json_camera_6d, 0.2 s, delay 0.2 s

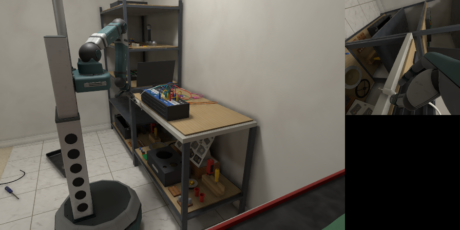R -289 -112 1745, 54 69 48, -29 -38 88, 12, tips 15 27 125, 15 66 126, 6 43 74. Base. Camera 1339, 0 -94 -35
{"arm": {"position": [-0.289, -0.112, 1.745], "rotation": [-0.788, 0.616, 0.002, -0.292, -0.376, 0.879], "gripper": 0.012, "thumb": [0.015, 0.027, 0.125], "index": [0.015, 0.066, 0.126], "middle": [0.006, 0.043, 0.074]}, "base": [0.000, 0.000, 0.000]}

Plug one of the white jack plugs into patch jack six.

{"arm": {"position": [-0.273, -0.090, 1.773], "rotation": [-0.739, 0.652, 0.168, -0.288, -0.531, 0.797], "gripper": 0.012, "thumb": [0.015, 0.028, 0.124], "index": [0.015, 0.065, 0.125], "middle": [0.006, 0.044, 0.074]}, "base": [0.000, 0.000, 0.000]}
